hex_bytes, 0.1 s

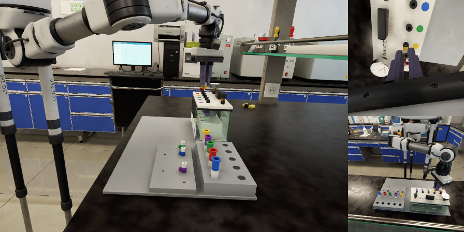R 120 112 802, 0 100 1, -93 0 -37, 10. Base. Camera 302, 1 30 95, 100 -4 0

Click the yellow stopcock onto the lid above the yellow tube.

7FF7FF80D800800800FFB800800800
